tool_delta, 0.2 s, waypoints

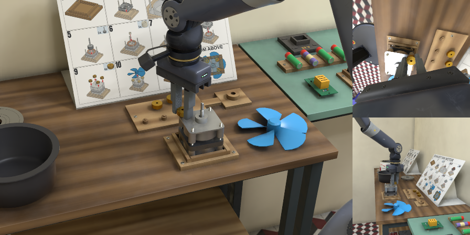R 23 682 1034, 0 100 -1, -72 1 69, 22. Base. Camera 772, 1 56 83, 100 -1 0

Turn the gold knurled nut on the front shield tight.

R501500500500500501515 B500500500
